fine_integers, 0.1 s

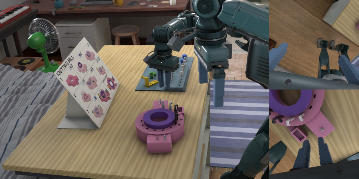R 413 -204 139, 2 1 -100, 77 -64 1, 18. L 387 332 387, 0 0 -100, 0 -100 0, 110. Base. Camera 608 1077 800, -5 -89 -46, -99 11 -10
41315,-20385,13867,-28446,-13264,-404,1806,38738,33172,38716,31401,4,-4,11000,0,0,0

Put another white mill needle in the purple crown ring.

39711,-25702,13667,-29966,-9448,-406,1806,38716,33108,38763,31413,0,4,11000,-11,-7,0
